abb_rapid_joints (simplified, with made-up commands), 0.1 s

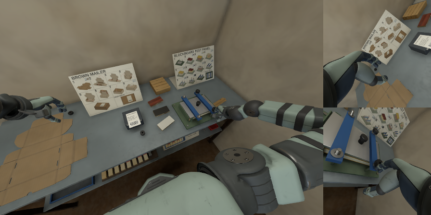R joints 38 111 111 125 31 29 -46, 329 -505 110, 0 0 -100, 82 -57 0, 60, tips 12 1 104, 18 72 106, 3 76 105, -8 34 55. L joints 160 46 36 118 50 -10 -34, 482 241 350, 1 0 -100, -99 17 -1, 36, tips 12 -15 104, 20 -63 105, 6 -63 105, -8 -34 55. Torso joints 821. Base. Head -23 53. Camera 118 -31 696, 56 -23 -79, -39 -92 0
T_ROB_R: MoveAbsJ [38.2,111.3,110.8,124.8,31.3,29.5,-45.9], v10, fine, tool0;
T_ROB_R: g_MoveTo 60.3;
T_ROB_R: Set_thumb [12.4,1.1,104.3];
T_ROB_R: Set_index [18.0,72.3,106.1];
T_ROB_R: Set_middle [3.0,75.7,105.0];
T_ROB_R: Set_ring [-8.3,33.6,55.3];
T_ROB_L: MoveAbsJ [160.4,46.5,36.2,117.9,50.0,-10.1,-34.0], v10, fine, tool0;
T_ROB_L: g_MoveTo 35.6;
T_ROB_L: Set_thumb [12.3,-15.2,104.3];
T_ROB_L: Set_index [20.2,-63.2,105.3];
T_ROB_L: Set_middle [5.6,-63.5,105.4];
T_ROB_L: Set_ring [-8.3,-34.0,55.0];
Set_torso [820.6];
Set_base [0.0,0.0,0.0];
Set_head [-22.8,52.6];

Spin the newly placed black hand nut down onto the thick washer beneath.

T_ROB_R: MoveAbsJ [38.9,105.5,115.8,122.9,38.7,31.0,-43.2], v300, fine, tool0;
T_ROB_R: g_MoveTo 63.6;
T_ROB_R: Set_thumb [12.7,1.4,104.3];
T_ROB_R: Set_index [20.8,77.5,105.0];
T_ROB_R: Set_middle [5.0,78.9,105.0];
T_ROB_R: Set_ring [-8.3,33.6,55.4];
T_ROB_L: MoveAbsJ [159.8,46.0,36.2,117.2,49.8,-10.2,-34.0], v30, fine, tool0;
T_ROB_L: g_MoveTo 35.3;
T_ROB_L: Set_thumb [12.2,-15.4,104.2];
T_ROB_L: Set_middle [5.5,-63.7,105.3];
T_ROB_L: Set_ring [-8.3,-34.1,54.6];
Set_base [-0.3,0.1,0.0];
